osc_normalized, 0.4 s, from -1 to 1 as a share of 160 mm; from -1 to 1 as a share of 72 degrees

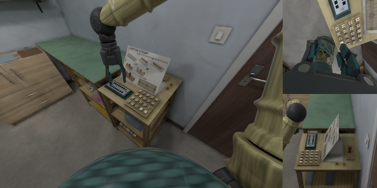R 540 84 270, -6 -3 -100, 13 -99 3, 56. Head -5 46. Camera 130 -7 562, 70 -6 -71, -8 -100 0

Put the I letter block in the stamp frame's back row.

[0.198, -0.452, -0.355, -0.045, 0.101, 0.207, 0.48, 0.000, 0.000]
